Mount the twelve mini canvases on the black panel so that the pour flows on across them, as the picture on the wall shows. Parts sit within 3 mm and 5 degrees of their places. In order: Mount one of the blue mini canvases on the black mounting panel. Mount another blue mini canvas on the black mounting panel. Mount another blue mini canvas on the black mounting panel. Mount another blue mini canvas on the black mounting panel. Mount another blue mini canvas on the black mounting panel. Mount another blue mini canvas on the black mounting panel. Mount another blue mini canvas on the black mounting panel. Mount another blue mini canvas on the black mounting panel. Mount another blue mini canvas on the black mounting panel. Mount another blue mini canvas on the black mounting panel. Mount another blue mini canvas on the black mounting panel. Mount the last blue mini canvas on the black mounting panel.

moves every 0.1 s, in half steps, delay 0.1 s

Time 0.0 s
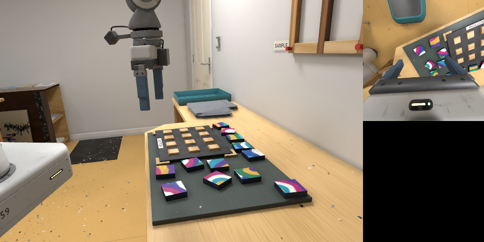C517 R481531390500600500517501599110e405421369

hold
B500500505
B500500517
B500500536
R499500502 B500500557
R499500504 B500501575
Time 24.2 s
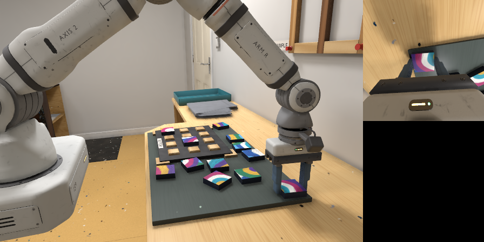C517 R560586377500600500400500492053e490465376

R500470500
R494456505500510500500
R485452514500528500500
R475456528500550500500
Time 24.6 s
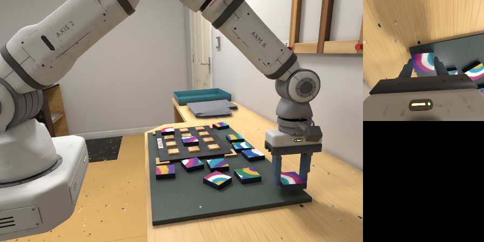C517 R559578378501600500400501502053e487460376

R460460544502568501500
R450468554502580501500
R447476559501584502500
R444484561501584502500
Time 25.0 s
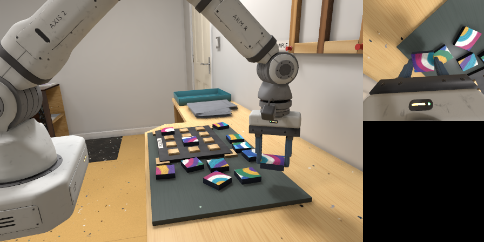C517 R551572388501600500412501548053e481453380

R442488562501584502500
R442490562500584500500
R444494562500584500500
R444498562502584501500
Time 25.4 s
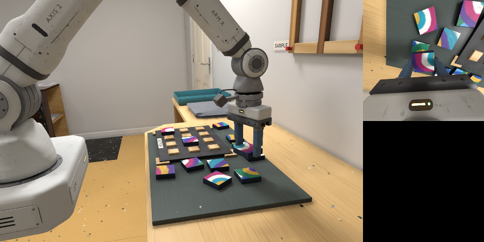C517 R539570401501600499456501590053e473446387

R444498562502584501500
R444500562502584501500
R444502562502584501500
R444506562501586502500
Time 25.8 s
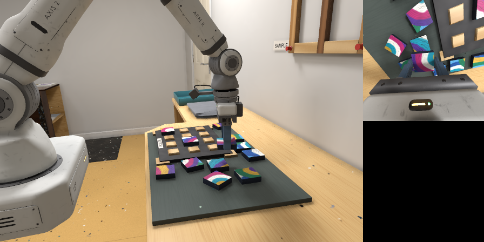C517 R527570415501600500517500599053e467442394

R444508562502586501500
R442512560502584501500
R444514561502584501500
R448516555501582502500
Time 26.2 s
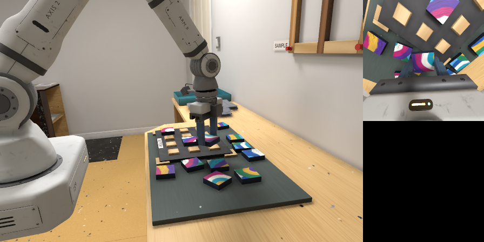C517 R515572428501600500572500570053e462440401

R457518548500580500500
R466520536500568500500
R478518525502550501500
R487512515502530501500
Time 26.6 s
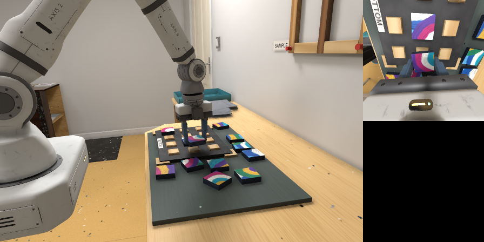C517 R506576437501600500597500523053e459441407

R494504507500514500500
hold
hold
hold
R502512499500498500500
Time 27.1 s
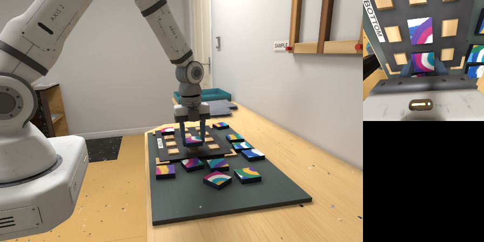C517 R505577439500600500599500514053e459442409

R502524499
R502526501500498500500
R500522500
R500516500
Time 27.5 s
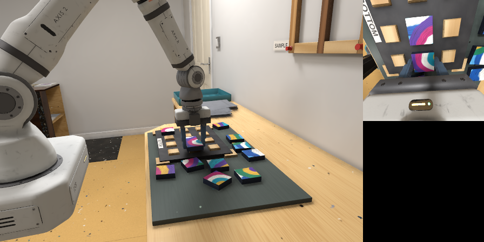C517 R505581439500600500599500515053e462445411

R500514500
hold
hold
R500500500500500500500
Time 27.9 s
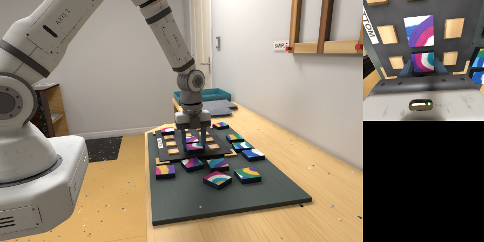C517 R505583439500600500599500515053e463446411

hold
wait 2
R500500500500500500513
hold
hold
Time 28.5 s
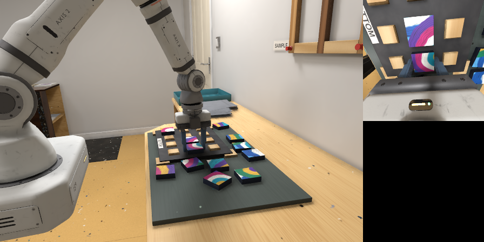C517 R505583439500600500599500515055e463446411

hold
R500498500
R500484500
R501468498
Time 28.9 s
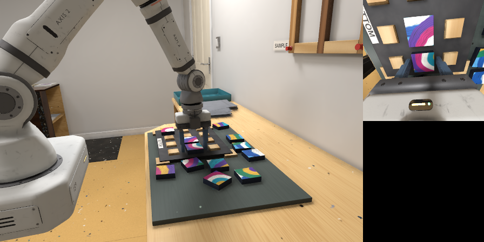C517 R505583439500600500599500515066e463446411

R519456493
R546450487500498500500
R582460479
R609476472500498500500
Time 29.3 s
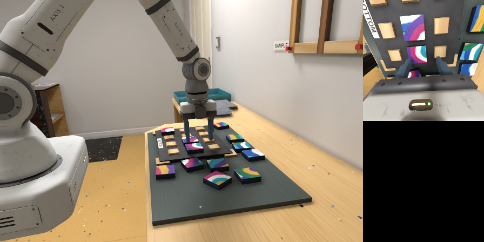C517 R512573437500600500599500516066e461442407

R622492468500498500500
R627502467
R612510469498496499500
R593518476
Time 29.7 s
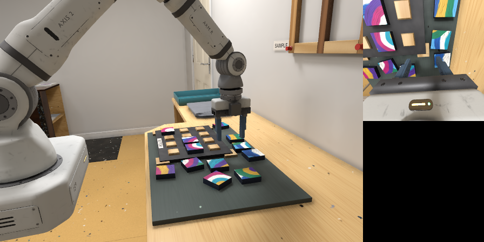C517 R541572429499600500598501518066e475453402

R568520483501498498500
R547520489
R525514493
hold
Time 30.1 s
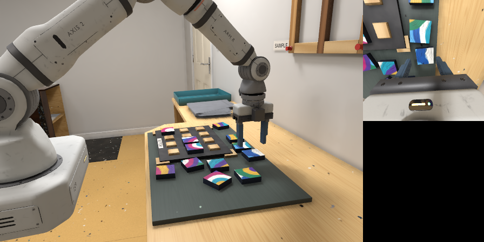C517 R551576426500600500598500519066e481459401

hold
hold
hold
hold
R499514502
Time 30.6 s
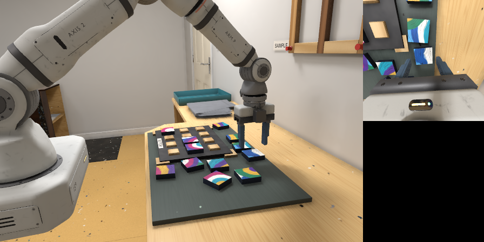C517 R552577426500600500598500519066e482460401

R501530502
R501538502
R501534502
R500524500
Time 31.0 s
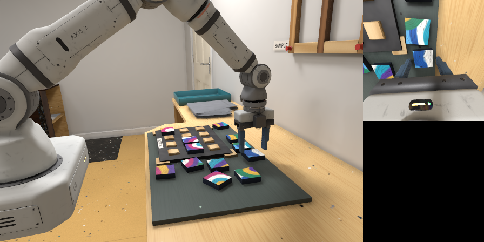C517 R552583426500600500598500519066e485464402

R500516500
hold
hold
hold
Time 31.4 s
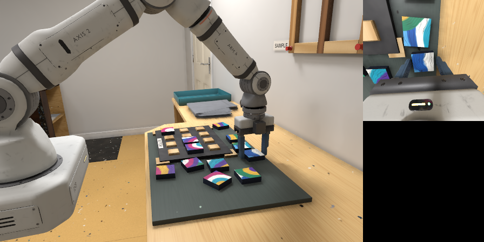C517 R552586427500600500598500519066e485465403

R500500500
R500500500500500500479
hold
hold
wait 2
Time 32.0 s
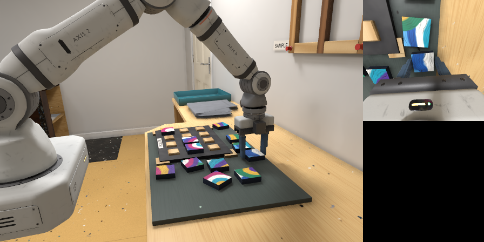C517 R552586427500600500598500519054e485465403

hold
R498496499
R498480499
R496462501500496500500
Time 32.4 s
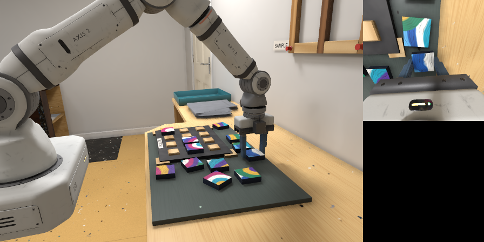C517 R552584427500600500598500519053e485464403

R479446508500484500500
R456442516500468500500
R424448530500450500500
R401460539498436501500
